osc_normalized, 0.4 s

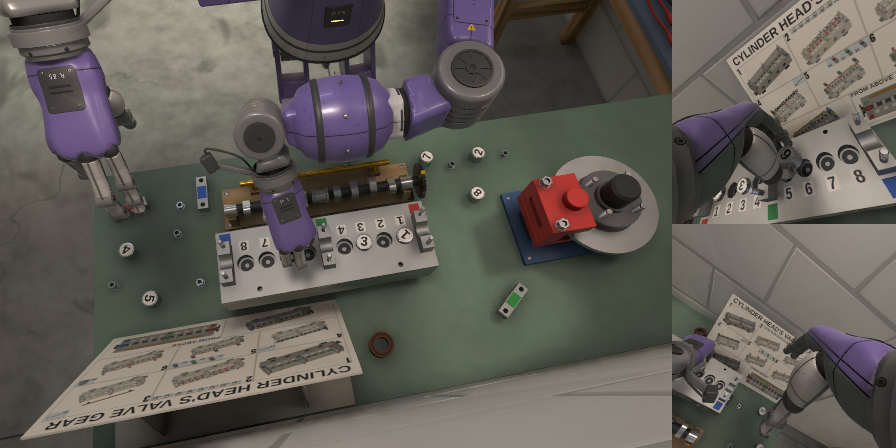R 426 -327 400, 0 0 -100, 100 0 0, 96, tips 15 -12 123, 23 106 124, 6 106 125, -9 40 66. L 476 -165 155, 0 0 -100, -98 -21 0, 22, tips 15 -29 124, 25 -66 125, 7 -65 125, -10 -43 56. Base. Camera 720 -148 868, -35 9 -93, 18 98 3

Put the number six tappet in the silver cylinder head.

[0.000, 0.000, 0.000, 0.000, 0.000, 0.000, -1.00, 0.000, 0.000, 0.000, 0.000, 0.000, 0.000, 0.000, 0.000, 0.000, 0.000, 0.000, 0.000, -0.014, -0.016, -0.110, 0.003, -0.006, -0.012, 0.84, 0.000, 0.000, 0.000, 0.000, 0.000, 0.000, 0.000, 0.000, 0.000, 0.000, 0.000, 0.000, 0.000, 0.000, 0.000]
